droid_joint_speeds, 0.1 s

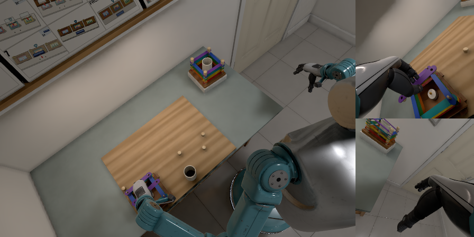R joints 13 17 -8 136 11 -103 18, 414 -227 169, 0 0 -100, 100 0 0, 96, tips 15 -12 123, 21 106 124, 4 106 125. L joints -41 30 77 109 70 -73 -20, 171 643 179, 4 3 -100, -93 -37 -5, 15, tips 15 -32 124, 21 -63 125, 4 -62 125. Torso joints 340. Base. Camera -4 452 1070, 45 -4 -89, -31 -94 -12

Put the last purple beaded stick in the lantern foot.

[0.00, 0.00, 0.00, 0.00, 0.00, 0.00, 0.00, 0.00, 0.000, 0.000, 0.000, 0.000, 0.000, 0.000, 0.000, 0.000, 0.000, -0.13, -0.33, 0.21, -0.05, 0.22, -0.01, -0.43, 0.99, 0.000, 0.000, 0.000, 0.000, 0.000, 0.000, 0.000, 0.000, 0.000, 0.000, 0.000, 0.000, 0.00]
